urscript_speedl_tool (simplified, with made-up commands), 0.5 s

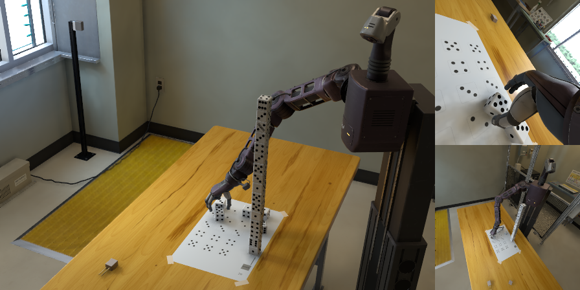R 35 1208 1765, 1 100 0, -99 1 -12, 55, tips 13 5 105, 20 72 105, 6 73 105, -8 34 56, -18 33 50. Base. Camera 1261, 1 47 88, 100 -2 0

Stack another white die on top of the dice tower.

speedl(in_tool([0.001, 0.000, 0.040, 0.00, 0.00, 0.00]), a=5)
rq_move(136)
set_thumb([0.000, 0.009, 0.000])
set_index([0.000, -0.012, 0.000])
set_middle([0.000, -0.012, 0.000])
set_ring([0.000, 0.000, 0.000])
set_little([0.000, 0.000, 0.000])
set_base([0.000, 0.000, 0.000])
